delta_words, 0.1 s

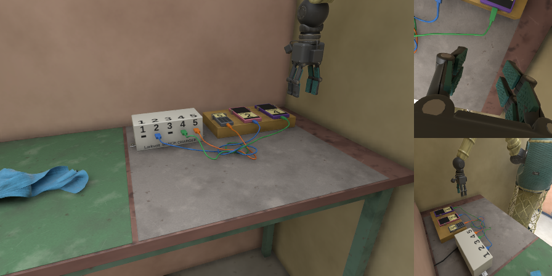R 315 214 840, 2 100 1, 95 -2 32, 59. Camera 394, -1 42 91, 100 1 0

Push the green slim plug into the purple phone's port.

done
